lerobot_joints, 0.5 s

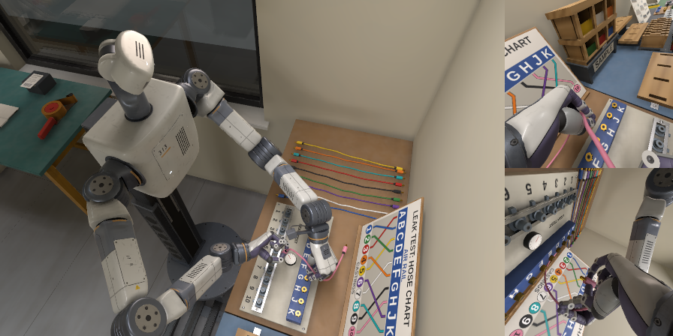R joints 78 45 -126 117 131 44 -135, 530 -76 164, 96 7 -28, -7 100 0, 0, tips 18 37 103, 21 58 109, 6 46 62, -10 44 56, -22 42 51. L joints 47 0 -41 67 44 -64 12, 618 -112 139, -20 -31 -93, -84 54 0, 0, tips 13 -40 125, 18 -48 125, 6 -45 63, -10 -43 56, -22 -41 51. Torso joints 850. Base. Camera 669 -455 1203, -31 50 -81, 90 42 -8
{"right_j1.pos": 78.4, "right_j2.pos": 44.6, "right_j3.pos": -125.9, "right_j4.pos": 117.3, "right_j5.pos": 131.1, "right_j6.pos": 44.2, "right_j7.pos": -135.4, "right_grip.pos": 1, "right_thumb_x.pos": 18.5, "right_thumb_y.pos": 36.6, "right_thumb_z.pos": 103.4, "right_index_x.pos": 21.2, "right_index_y.pos": 58.4, "right_index_z.pos": 109.3, "right_middle_x.pos": 6.2, "right_middle_y.pos": 45.7, "right_middle_z.pos": 62.1, "right_ring_x.pos": -10.1, "right_ring_y.pos": 43.7, "right_ring_z.pos": 55.7, "right_little_x.pos": -21.9, "right_little_y.pos": 42.3, "right_little_z.pos": 50.6, "left_j1.pos": 46.6, "left_j2.pos": -0.5, "left_j3.pos": -41.3, "left_j4.pos": 67.0, "left_j5.pos": 44.4, "left_j6.pos": -64.2, "left_j7.pos": 11.8, "left_grip.pos": 0, "left_thumb_x.pos": 12.6, "left_thumb_y.pos": -40.0, "left_thumb_z.pos": 124.6, "left_index_x.pos": 18.2, "left_index_y.pos": -48.4, "left_index_z.pos": 124.8, "left_middle_x.pos": 6.4, "left_middle_y.pos": -45.1, "left_middle_z.pos": 62.9, "left_ring_x.pos": -10.2, "left_ring_y.pos": -42.8, "left_ring_z.pos": 56.1, "left_little_x.pos": -22.1, "left_little_y.pos": -41.3, "left_little_z.pos": 51.0, "t1.pos": 849.9, "forward.pos": 0.0, "left.pos": 0.0, "turn_left.pos": 0.0}

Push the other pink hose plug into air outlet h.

{"right_j1.pos": 78.3, "right_j2.pos": 44.8, "right_j3.pos": -125.9, "right_j4.pos": 117.4, "right_j5.pos": 130.9, "right_j6.pos": 44.2, "right_j7.pos": -135.3, "right_grip.pos": 0, "right_thumb_x.pos": 19.5, "right_thumb_y.pos": 46.6, "right_thumb_z.pos": 98.4, "right_index_x.pos": 21.3, "right_index_y.pos": 46.2, "right_index_z.pos": 101.3, "right_middle_x.pos": 6.2, "right_middle_y.pos": 45.7, "right_middle_z.pos": 61.3, "right_ring_x.pos": -10.2, "right_ring_y.pos": 43.7, "right_ring_z.pos": 55.6, "right_little_x.pos": -21.5, "right_little_y.pos": 42.4, "right_little_z.pos": 50.7, "left_j1.pos": 46.5, "left_j2.pos": -0.5, "left_j3.pos": -41.4, "left_j4.pos": 67.1, "left_j5.pos": 44.3, "left_j6.pos": -64.1, "left_j7.pos": 11.9, "left_grip.pos": 0, "left_thumb_x.pos": 16.0, "left_thumb_y.pos": -51.3, "left_thumb_z.pos": 121.1, "left_index_x.pos": 19.1, "left_index_y.pos": -38.2, "left_index_z.pos": 120.8, "left_middle_x.pos": 6.4, "left_middle_y.pos": -45.1, "left_middle_z.pos": 62.8, "left_ring_x.pos": -10.4, "left_ring_y.pos": -43.2, "left_ring_z.pos": 56.3, "left_little_x.pos": -21.4, "left_little_y.pos": -41.3, "left_little_z.pos": 51.6, "t1.pos": 849.9, "forward.pos": 0.0, "left.pos": 0.0, "turn_left.pos": -1.6}
